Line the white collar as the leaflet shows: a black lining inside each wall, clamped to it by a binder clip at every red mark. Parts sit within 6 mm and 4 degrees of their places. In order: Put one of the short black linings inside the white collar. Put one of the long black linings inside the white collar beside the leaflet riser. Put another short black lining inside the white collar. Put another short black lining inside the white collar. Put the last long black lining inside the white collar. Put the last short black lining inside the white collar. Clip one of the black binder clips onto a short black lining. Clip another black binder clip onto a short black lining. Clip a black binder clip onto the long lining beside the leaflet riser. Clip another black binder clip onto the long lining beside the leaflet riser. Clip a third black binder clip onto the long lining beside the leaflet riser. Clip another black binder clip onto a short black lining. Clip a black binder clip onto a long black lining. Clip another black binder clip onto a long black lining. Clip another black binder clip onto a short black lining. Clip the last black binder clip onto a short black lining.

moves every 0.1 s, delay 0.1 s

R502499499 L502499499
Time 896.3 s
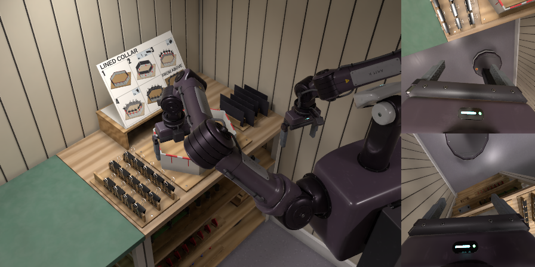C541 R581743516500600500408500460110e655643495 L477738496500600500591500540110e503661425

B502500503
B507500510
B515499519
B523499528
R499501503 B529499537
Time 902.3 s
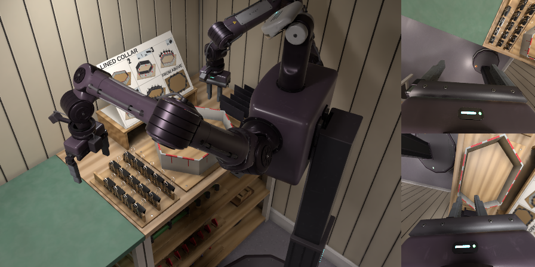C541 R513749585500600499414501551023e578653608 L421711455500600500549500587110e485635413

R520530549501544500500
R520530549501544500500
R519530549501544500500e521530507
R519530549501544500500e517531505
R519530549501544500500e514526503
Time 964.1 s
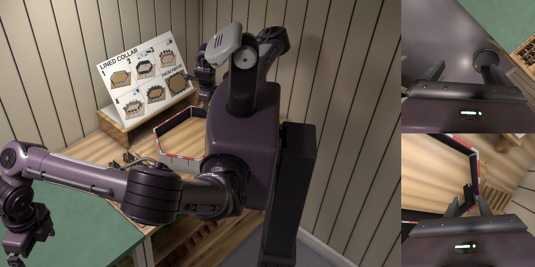C541 R509784623508596526527473592044e567685584 L404711384500600500517500598110e477635366

R508516508503499500500
R502511501
hold
hold
hold
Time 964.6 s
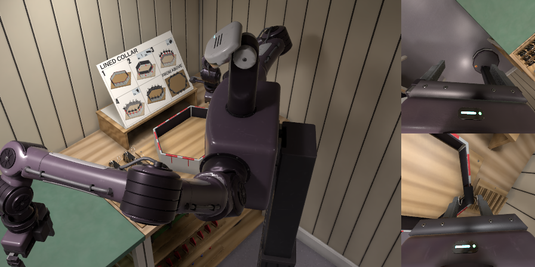C541 R513790629508595531524469592044e567684584 L403712385500600500517500598110e477635366

hold
R501499499
R500499498
hold
hold
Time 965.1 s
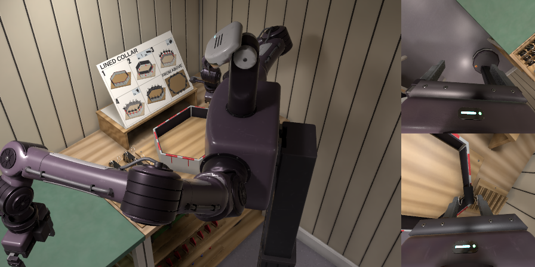C541 R513790629508595530524469592044e567684584 L404711384500600500517500598110e477635366

hold
R501501499
R501502499
R501501501
R501500504499500500500
R502499507495500501500
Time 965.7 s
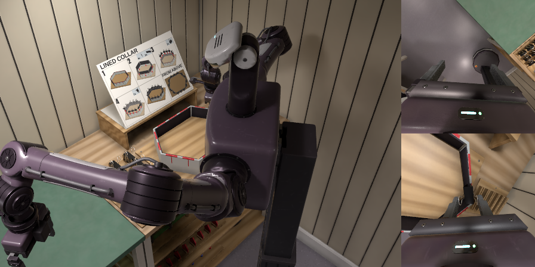C541 R513791629508595530524469592044e567684584 L404711384500600500517500598110e477635366

R503497509491500502500
R504497511487500503500
R504498512486500504500
R503499509492500502500
hold
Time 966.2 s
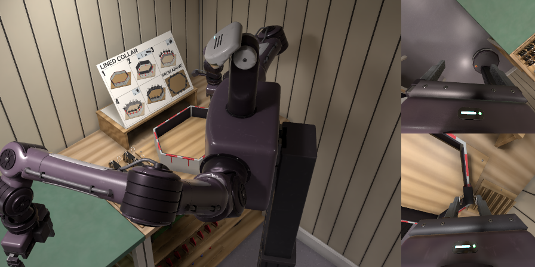C541 R514790633503599510525490596039e563685586 L404712384500600500517500598110e477635366

hold
R502499501502500500500
R502500502500500501500
R504503506492500502500
R505508510484500504500
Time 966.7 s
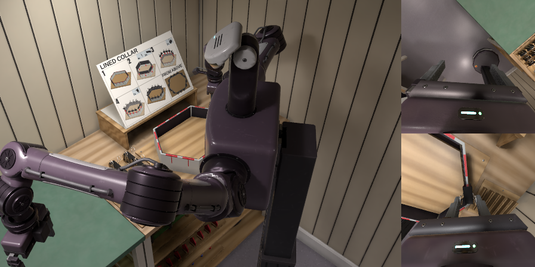C541 R514790634502600506525493597037e562685587 L404712384500600500517500598110e477635366

R504513510480500505500
R502515508480500505500
R502509507487500503500
R503502508496499501521
hold
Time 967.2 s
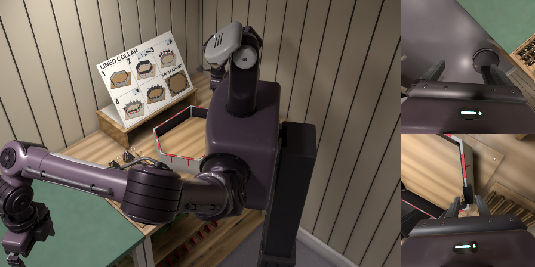C541 R515796638493596472524529593038e540690594 L403711385500600500517500598110e477635366

R503499505502500500500
hold
hold
hold
hold
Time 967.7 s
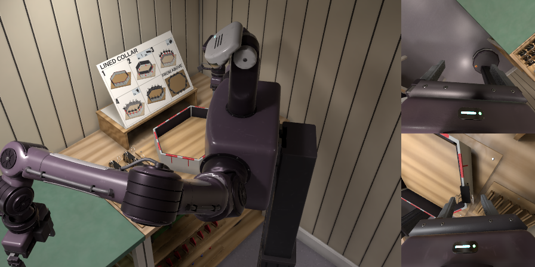C541 R516796640493595471524530592061e537692594 L404711384500600500517500598110e477635366

R500499498
R500496496
R502485500
R501473504
R493469497500502500500
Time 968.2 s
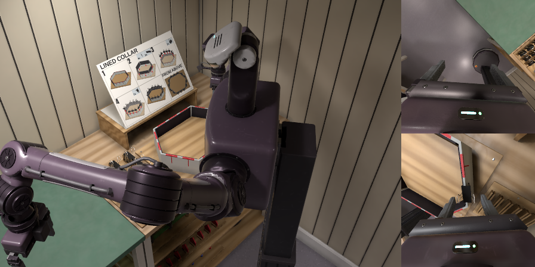C541 R516793640493596472523529593060e539690594 L404711385500600500517500598110e477635366

R483472485500503500500
R471484471500504500500
R462496460500505500500e519502496
R458502454500506500500
R456503454500507500500
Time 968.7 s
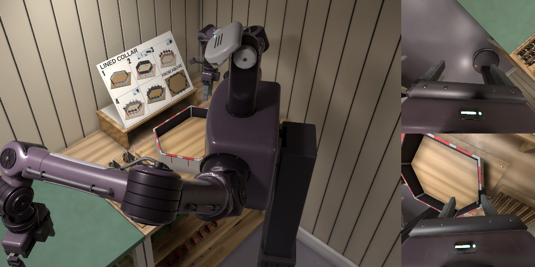C541 R504783630491596473529528591060e549689592 L404711384500600500517500598110e477635366

R458503454500507500500
R457503454500506500500
R458503454500506500500
R458504454499506501500
R458504454499506501500
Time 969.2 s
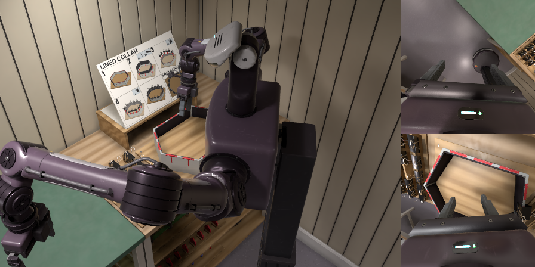C541 R479785605489596475540527587060e548689592 L404711384500600500517500598110e477635366

R458503455500506500500
R457503455500507500500
R457503455500507501500
R458503454500506501500
R458503454500506500500e454499498
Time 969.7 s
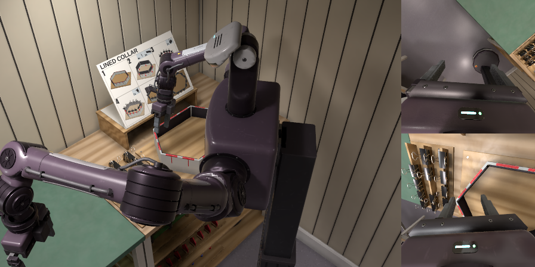C541 R454788580486596476551528581060e532689594 L404711384500600500517500598110e477635366

R458503455500506500500
R457503456501506501500
R459504455500506500500
R458503455500506500500
R459504456500506500500e449505477
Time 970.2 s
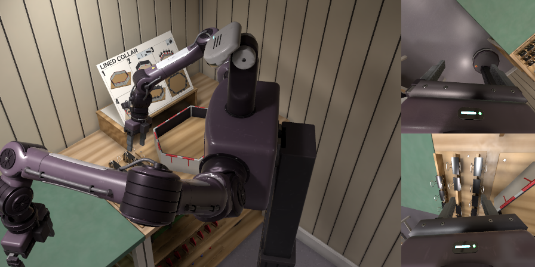C541 R430790556483596478560528575060e506690591 L404712384500600500517500598110e477635366

R461503459500506501500e454505475
R470502468500505501500e465505478
R481501478500503501500
R492499490
R499499498
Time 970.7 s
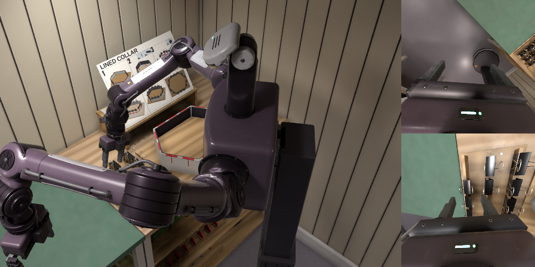C541 R411792536481596480567528569060e485693580 L403712384500600500517500598110e478635365

hold
R501499501500500500500
hold
R500501499
R499510498
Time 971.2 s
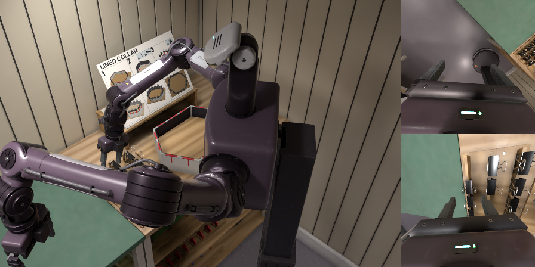C541 R410792536481596480567528569060e484693579 L404712384500600500517500598110e478635365

R498520497
R497526496
R496527495
R496524496
R497519497500501500463
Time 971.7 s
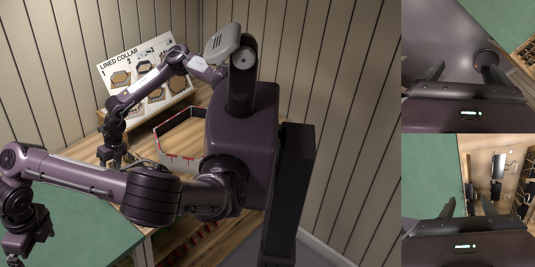C541 R408803533481596480567528569060e480699575 L404712384500600500517500598110e478635365

R499510498
hold
R502499500
hold
hold
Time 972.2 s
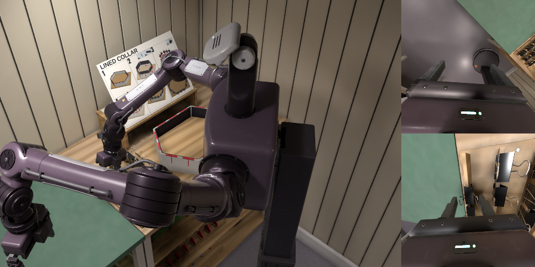C541 R407809533481596480567528568045e479702573 L404712384500600500517500598110e478635365

hold
R502500501
R503497502
R503484502
R502468502
R502456502
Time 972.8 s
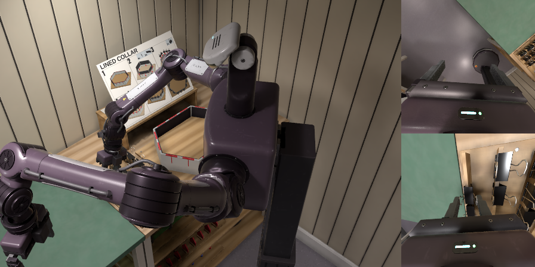C541 R407806533481596480567528568041e480701574 L403712384500600500517500598110e478635365

R505451503e504474508
R514456513502497498500e512475511
R525467527504495497500e517482516
R534481538505494495500
R541493545505493494500
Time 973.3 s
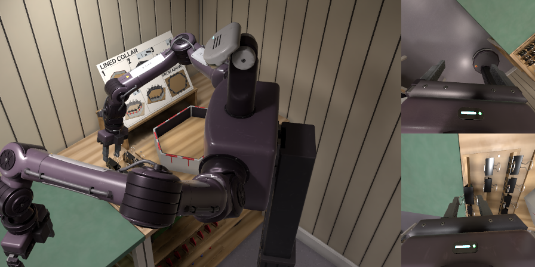C541 R413783539483597483565524572043e488688582 L404712384500600500517500598110e478635365

R544500548506493495500
R544501549507493495500
R543501548507493495500
R543501547507493495500
R543501547507493495500
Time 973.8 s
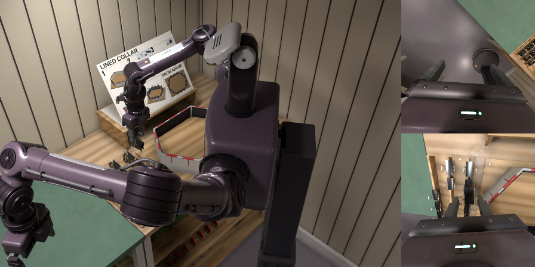C541 R436782565495600493557509582044e506686591 L404711384500600500517500598110e478635365

R543501547507493495500
R542500548508493496500
R542500548508493496500
R542500547508493496500
R542500547508493497500
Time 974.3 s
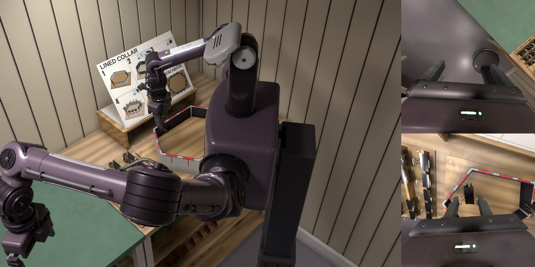C541 R460783592503600506545493589044e526687594 L404711384500600500517500598110e478635365

R542500547508493497500
R542500547508493497500
R542500547508493497500e532507493
R541500546508493497500e531508493
R535502540507494498500e525507493
